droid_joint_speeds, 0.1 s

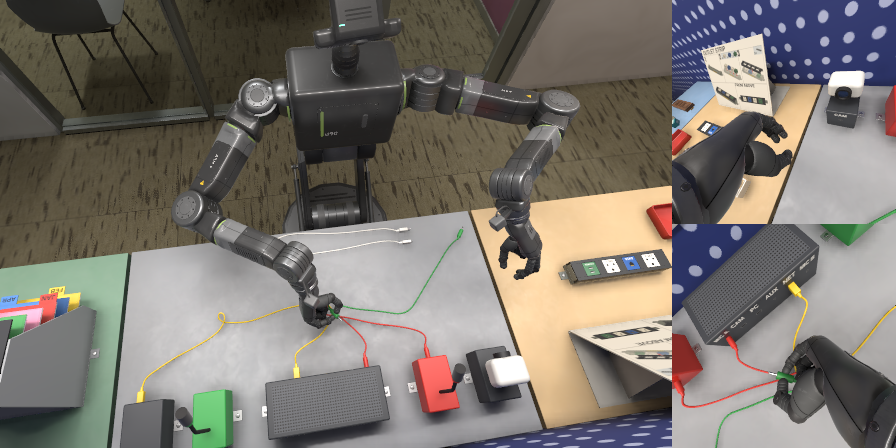R joints 70 38 -64 99 -119 76 -51, 559 -86 893, 13 77 -63, 49 -60 -63, 1, tips 18 35 106, 19 57 107, 6 45 62, -10 43 56, -22 42 50. L joints 101 67 -86 114 -121 86 -83, 517 334 1000, 19 -19 -96, -71 -70 0, 23, tips 17 -47 122, 21 -85 126, 3 -85 125, -9 -33 67, -19 -34 60. Torso joints 245. Base. Camera 768 -137 1851, -44 8 -90, 14 99 2

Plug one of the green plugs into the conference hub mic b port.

[-0.06, 0.25, 0.14, -0.16, 0.19, 0.09, 0.25, 1.00, 0.000, 0.000, 0.000, 0.000, 0.000, 0.000, 0.000, 0.000, 0.000, 0.000, 0.000, 0.000, 0.000, 0.000, 0.000, 0.00, 0.00, 0.00, 0.00, 0.00, 0.00, 0.00, 0.76, 0.000, 0.000, 0.000, 0.000, 0.000, 0.000, 0.000, 0.000, 0.000, 0.000, 0.000, 0.000, 0.000, 0.000, 0.000, 0.000, 0.000, 0.000, 0.00]
